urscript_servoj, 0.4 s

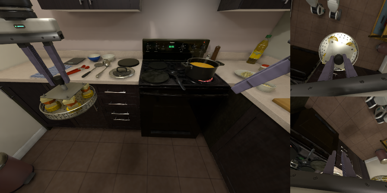R joints 126 77 -85 115 -67 93 -172, 408 -293 266, 38 29 -88, -60 80 0, 20. L joints 133 48 -107 86 -62 108 -119, 450 296 266, 0 0 -100, -38 93 0, 30. Torso joints 367. Base. Head 0 39. Camera 157 1 433, 78 0 -63, 0 -100 0
servoj([2.1916, 1.3384, -1.4864, 2.0091, -1.1749, 1.6216, -3.0037]) # right
rq_move(215) # right
servoj([2.3272, 0.8300, -1.8708, 1.4986, -1.0860, 1.8777, -2.0856]) # left
rq_move(196) # left
set_torso([0.367])
set_base([0.000, 0.000, 0.0000])
set_head([0.0013, 0.6820])

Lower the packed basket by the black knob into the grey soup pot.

servoj([2.1877, 1.3390, -1.4892, 2.0051, -1.1771, 1.6187, -3.0090]) # right
servoj([2.3268, 0.8202, -1.8695, 1.4849, -1.0845, 1.8823, -2.0889]) # left
rq_move(220) # left
set_base([0.011, 0.000, -0.0193])
